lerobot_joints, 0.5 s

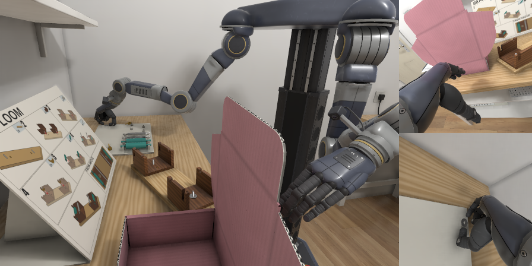R joints 46 44 22 54 -20 -57 -4, 396 -717 5, -11 -7 -99, 49 -87 0, 16, tips 18 25 107, 17 68 108, 6 43 74, -10 40 66, -21 39 60. L joints 35 7 0 114 45 -88 -31, 442 257 107, 18 -31 -93, -95 20 -25, 96, tips 15 12 123, 21 -106 124, 4 -106 125, -13 -107 122, -28 -104 102. Torso joints 578. Base. Camera 869 392 391, -67 -66 -34, -71 70 3
{"right_j1.pos": 45.5, "right_j2.pos": 43.5, "right_j3.pos": 22.3, "right_j4.pos": 53.8, "right_j5.pos": -20.3, "right_j6.pos": -57.3, "right_j7.pos": -4.1, "right_grip.pos": 16, "right_thumb_x.pos": 17.7, "right_thumb_y.pos": 25.0, "right_thumb_z.pos": 106.7, "right_index_x.pos": 17.4, "right_index_y.pos": 68.3, "right_index_z.pos": 107.9, "right_middle_x.pos": 6.3, "right_middle_y.pos": 43.3, "right_middle_z.pos": 73.8, "right_ring_x.pos": -9.8, "right_ring_y.pos": 40.2, "right_ring_z.pos": 65.8, "right_little_x.pos": -21.4, "right_little_y.pos": 38.8, "right_little_z.pos": 59.7, "left_j1.pos": 34.5, "left_j2.pos": 7.0, "left_j3.pos": -0.5, "left_j4.pos": 113.5, "left_j5.pos": 45.1, "left_j6.pos": -88.3, "left_j7.pos": -30.5, "left_grip.pos": 100, "left_thumb_x.pos": 15.0, "left_thumb_y.pos": 12.0, "left_thumb_z.pos": 123.1, "left_index_x.pos": 21.1, "left_index_y.pos": -105.6, "left_index_z.pos": 124.2, "left_middle_x.pos": 4.0, "left_middle_y.pos": -106.2, "left_middle_z.pos": 125.3, "left_ring_x.pos": -12.5, "left_ring_y.pos": -106.9, "left_ring_z.pos": 121.5, "left_little_x.pos": -28.1, "left_little_y.pos": -104.4, "left_little_z.pos": 102.2, "t1.pos": 578.1, "forward.pos": 0.0, "left.pos": 0.0, "turn_left.pos": 0.0}

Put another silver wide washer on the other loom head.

{"right_j1.pos": 45.6, "right_j2.pos": 43.5, "right_j3.pos": 22.2, "right_j4.pos": 53.5, "right_j5.pos": -20.4, "right_j6.pos": -57.2, "right_j7.pos": -4.1, "right_grip.pos": 9, "right_thumb_x.pos": 17.0, "right_thumb_y.pos": 30.1, "right_thumb_z.pos": 106.7, "right_index_x.pos": 18.3, "right_index_y.pos": 62.6, "right_index_z.pos": 107.6, "right_middle_x.pos": 6.3, "right_middle_y.pos": 43.9, "right_middle_z.pos": 73.2, "right_ring_x.pos": -9.9, "right_ring_y.pos": 40.2, "right_ring_z.pos": 65.9, "right_little_x.pos": -20.8, "right_little_y.pos": 38.9, "right_little_z.pos": 59.1, "left_j1.pos": 34.5, "left_j2.pos": 7.0, "left_j3.pos": -0.5, "left_j4.pos": 113.5, "left_j5.pos": 45.1, "left_j6.pos": -88.3, "left_j7.pos": -30.5, "left_grip.pos": 100, "left_thumb_x.pos": 15.0, "left_thumb_y.pos": 11.9, "left_thumb_z.pos": 123.1, "left_index_x.pos": 21.1, "left_index_y.pos": -105.6, "left_index_z.pos": 124.2, "left_middle_x.pos": 4.0, "left_middle_y.pos": -106.2, "left_middle_z.pos": 125.3, "left_ring_x.pos": -12.6, "left_ring_y.pos": -106.9, "left_ring_z.pos": 121.5, "left_little_x.pos": -28.2, "left_little_y.pos": -104.4, "left_little_z.pos": 102.2, "t1.pos": 578.0, "forward.pos": 0.0, "left.pos": 0.0, "turn_left.pos": 0.0}
